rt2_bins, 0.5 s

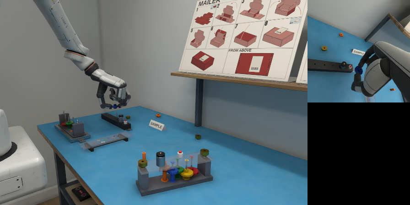R 567 270 102, 5 -2 -100, 89 -45 5, 12, tips 24 42 154, 25 87 156, 9 64 89, -14 61 79, -31 59 72. Base. Camera 93 -605 361, 61 76 -23, 78 -62 -1

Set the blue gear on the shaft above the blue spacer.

0 79 153 137 127 128 197 255 128 128 128 128 128 128 128 128 128 128 128 128 128 128 128 128 128 128
